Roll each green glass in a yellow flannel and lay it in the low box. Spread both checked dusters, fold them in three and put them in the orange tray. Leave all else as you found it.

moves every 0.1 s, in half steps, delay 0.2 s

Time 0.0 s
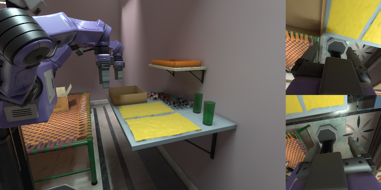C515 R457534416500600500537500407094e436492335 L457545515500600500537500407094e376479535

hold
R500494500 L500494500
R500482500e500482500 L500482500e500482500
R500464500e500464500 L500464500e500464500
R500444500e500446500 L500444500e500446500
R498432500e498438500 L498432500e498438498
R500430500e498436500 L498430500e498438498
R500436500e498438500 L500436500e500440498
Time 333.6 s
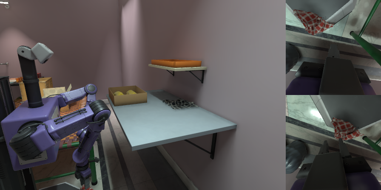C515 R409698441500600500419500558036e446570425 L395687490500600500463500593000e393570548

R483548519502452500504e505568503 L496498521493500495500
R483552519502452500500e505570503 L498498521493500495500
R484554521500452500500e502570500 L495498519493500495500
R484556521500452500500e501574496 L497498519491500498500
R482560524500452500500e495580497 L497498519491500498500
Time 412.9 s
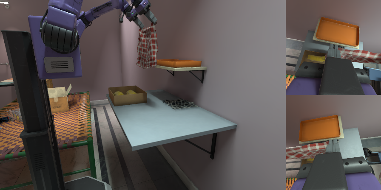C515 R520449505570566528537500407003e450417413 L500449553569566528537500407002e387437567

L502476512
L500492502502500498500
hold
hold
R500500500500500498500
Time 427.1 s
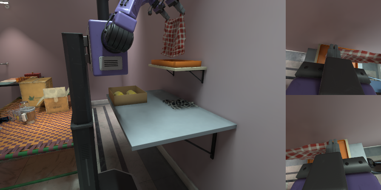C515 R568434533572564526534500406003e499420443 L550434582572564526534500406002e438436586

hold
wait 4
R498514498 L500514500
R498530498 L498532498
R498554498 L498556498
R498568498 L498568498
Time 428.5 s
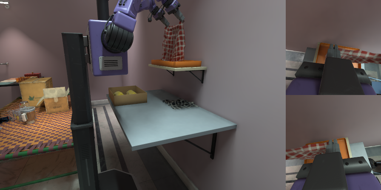C515 R568448533573564526534500406003e498419441 L551448582572564526534500406002e435440590

R542554517 L542554517
R546556518 L546556518
R548558520 L548556520
R550558519 L550558519
R550560519 L553560521
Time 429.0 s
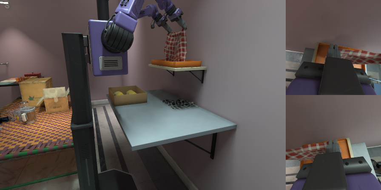C515 R575459536572564526534499406003e503423445 L558459585572564526534500406002e440443591

R550560519 L550560519
R548560520e536536528 L548560520e537520503
R546556518 L544556518
R540552517 L541552515
R533542512 L533542512
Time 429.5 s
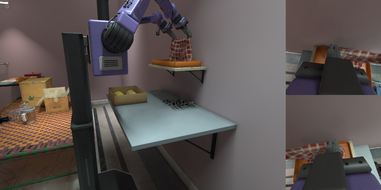C515 R584470540572564526534500406003e508428450 L567470588572564526534500406002e446445591

R524532508 L524532508
R513518504
L504506501
hold
hold
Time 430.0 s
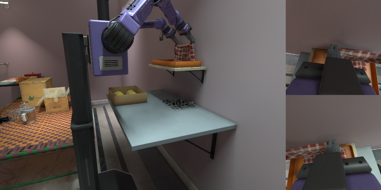C515 R591479542572564526534499406003e512433454 L574479591572564526534500406002e451448591

hold
hold
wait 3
R489496496 L489498496
R478496490 L478496490
R463496485 L463498485
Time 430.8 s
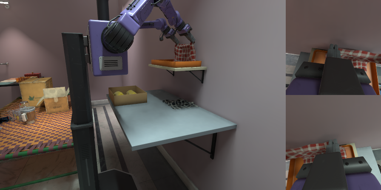C515 R591479542572564526534500406003e512433454 L574479591572564526534500406002e451448591

R449504479 L449502479500500498500
R443522476502502498500e466466480 L443522478501500496500e451516523
R440544474501502496500e474472478 L441544476501500496500
R443560476503500493500e486480478 L443560478501500496500
R445566478e494486479 L445564478501500494500
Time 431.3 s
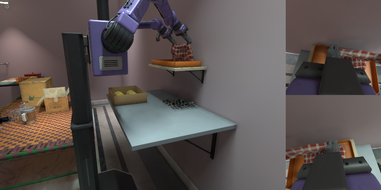C515 R581481538573563526533500406003e506427451 L564481587573563526534500406002e443449594

R447564479503500495500e503492481 L447564477501500494500
R445562478503500493500e506494487 L447562475503500493500
R445560478e504496491 L445562476
R445560478501500496500e507500495 L445562478501500496500
R447558479501500496500e500500500 L445558480
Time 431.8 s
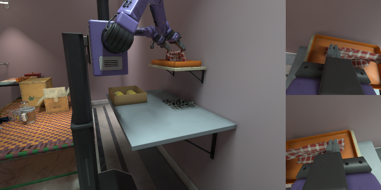C515 R570494534576559527534500406003e506425447 L553494583576559527534500406002e434456599

R447552479500500498500e504502499 L448554481
R447544479497500507500e516504489 L447544479498502509500
R447534479493500518500e525504479 L449536477495502517500
R454524482492500522500e526504477 L456524480494500521500
R465518484494500521500e517502481 L466516482493500520500
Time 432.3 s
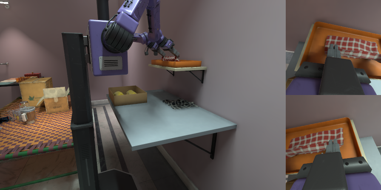C515 R559504530575560527534500406003e508425445 L542505579575561526533500406002e426464602

R480508490e510500488 L480508490496500513500
R489504496497500507500 L489504496498500509500
R496500499498500502500
R500500500
hold
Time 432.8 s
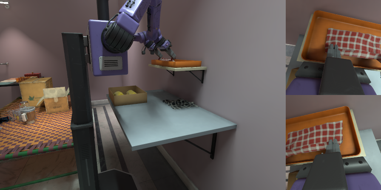C515 R555507528569568525534500406003e510425443 L537507576569568525534500406002e425463601

hold
R506498501497500507500 L508498501499500504500
R513496504496500513500 L515496505496500513500
R526496509492500522500 L526496509492500522500
R537498512489500530500 L537498513489500530500
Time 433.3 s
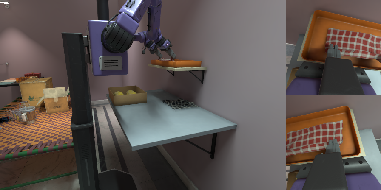C515 R555506528568569524534500406003e510425443 L538507576568569525534500406002e426463601

R548502516486500535500 L546502516486500535500
R550508519487500539500 L552506517487500537500
R553514521487500539500 L552512519487500537500
R551518521488500537500 L552516519486500535500
R548522520490500532500e547572532 L548520518488502533500
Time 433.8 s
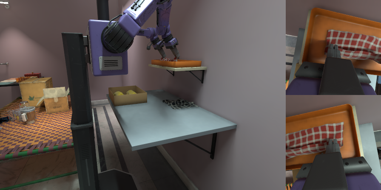C515 R564507531549586517533500406003e523435443 L547507580549586518534500406002e441452596

R546526518491500528500 L546526518489502528500
R542530517491500526500 L541528515490502524500
R537530513492500522500 L537530513492500522500
R531532513493500520500 L530530511493500520500
R524530510495500517500 L526530509493500518500
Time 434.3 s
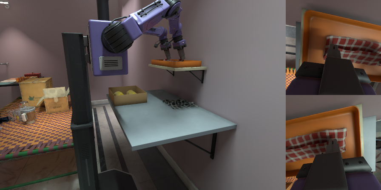C515 R573512535529595510533500406003e530449451 L556512584530595510533500406002e457451590

R518526507495500515500 L520526507495500515500
R513520506496500511500 L513520506496500511500
R507512503 L507512503
R502506502
hold
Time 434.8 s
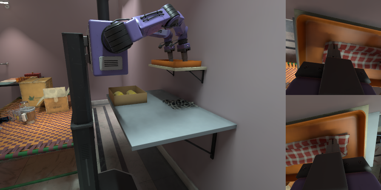C515 R577517537520598507533500406003e531458457 L560518585520598507534500406002e466453587

hold
hold
hold
hold
hold
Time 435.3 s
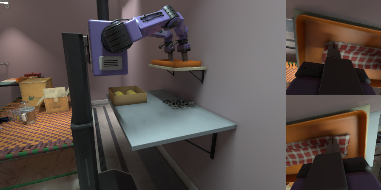C515 R577518537520598507533500406003e531458457 L560518585520598507534500406002e466453587

L498500500
hold
L498500502
hold
hold
hold
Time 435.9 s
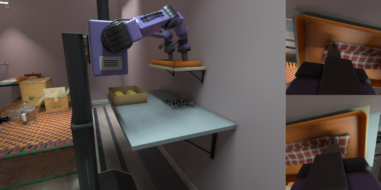C515 R577518537520598507533500406003e531458457 L560518585520598507534500406002e466453587

hold
R502504500 L502504500e503508504
R504510499 L502510502
R506514499 L505514503
R506516499 L505516505
R506514499 L503512506
L500510502
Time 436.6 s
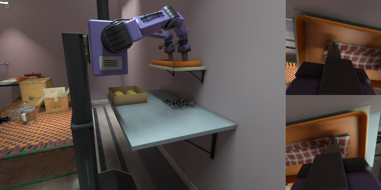C515 R578519537520598507533500406003e531459457 L560519586520598507534500406002e467455587

R502506500
hold
R500504500 L500504502
hold
hold
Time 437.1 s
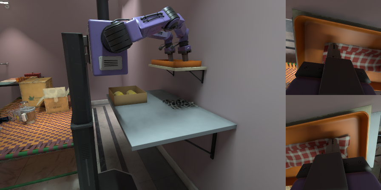C515 R579520536520598507533500406003e531460457 L561520586520598507534500406002e467455587

hold
R501502496500500500509 L499504506500500500510
R505502493500500500517 L498502509500500500518
R506500489 L496502513
R506500489500500500508 L496502513500500500508
R504500489 L497502515
R504500489500500500507 L497502515500500500507
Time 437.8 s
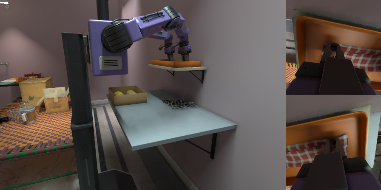C515 R579520535520598507533500406020e532459456 L560520587520598507533499406020e466455588

R504500489 L497502515
R504500489500500500506 L496502513500500500506
R504500489 L496502511
R504500491 L496502509
L497502507
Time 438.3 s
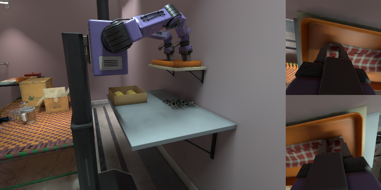C515 R580520533520598507533500406041e533458454 L560520590520598507533499406040e466456588

hold
hold
hold
hold
R500502498 L500502500
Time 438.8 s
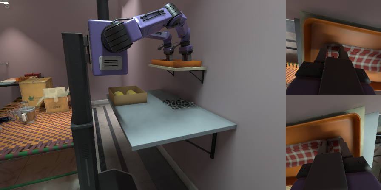C515 R580520532520598508533501406041e533457453 L559520591520598506533499406040e465456589

L500504500
R504502499 L502504502502500500500
R506502501500500498500 L507504503502500498500
R511502504501498494500 L511502504503500495500
R515502505502500491500 L516502507503500493500
R520500509502500489500e502508500 L520502509504500489500
R524500508504500489500e502506502 L522502510504500489500
R524500510504500487500e500504502 L524502510506500487500
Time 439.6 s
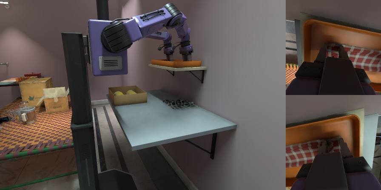C515 R582520533523597509534500406041e533457453 L561520591522597508534500406040e465456589

R526500509504500487500 L525502512506500487500
R524500510504500487500 L524502510506500487500
R522500508504500489500 L522502510504500487500
R520500509504500489500 L520502509504500489500
R518502507502500491500 L518502509502500491500
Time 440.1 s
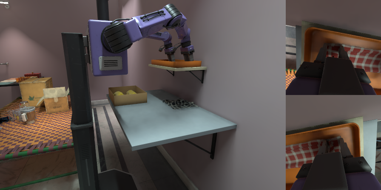C515 R586520534531595511534500406041e533458454 L565520593531594511534500406040e465456589

R513502506502500491500 L516502507503500493500
R511502504 L511502506
hold
hold
hold
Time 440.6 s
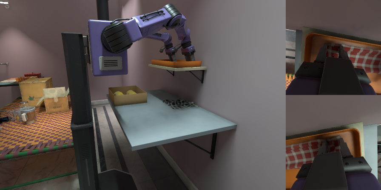C515 R589520536536592513534500406041e533458454 L568520594536593513534500406040e465457589

L502504502
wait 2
R502498500
R502496500500500500490
R504496497500500500490
R503496495500500500490
R504498491
R504500489500500500496
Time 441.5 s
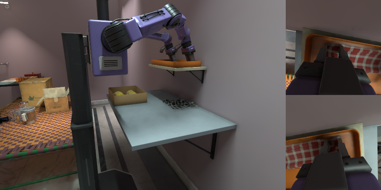C515 R589519536536592513534500406032e533457454 L568520594536592513534500406040e465457589

R504502489
R504502489498500500497
R506502489
R506500489
R504500491500500500500
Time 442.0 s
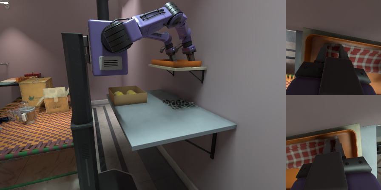C515 R590519533536592513534500406017e533456452 L568520595536592513534500406040e465457589

R504498491 L502502500
R503492493 L502492500e496504503
R502480498 L500478500
R498462500 L497458496
R490446502 L495442493
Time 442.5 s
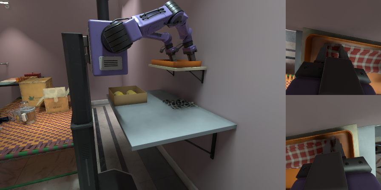C515 R591519531536592513534500406017e534455450 L568519594536593513534500406040e465457589

R482434501e491476494 L489428486
R476428500e488472492 L484426481
R471434499e488472490 L480432479
R471444499 L480446479
R478466500 L485464486
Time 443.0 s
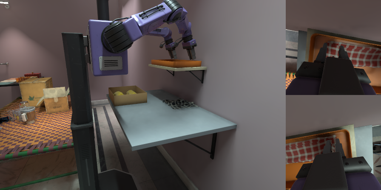C515 R588507532536592513534500406017e532450449 L566507592536592513534500406040e462452588

R488482500 L490482492500500500500
hold
hold
hold
hold
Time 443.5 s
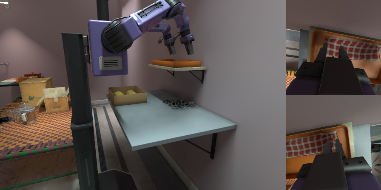C515 R585501532536592513534500406017e530447448 L564501590536592513534500406040e460450588

B496500500
B484500500
B468500500
B453500500
B444500500
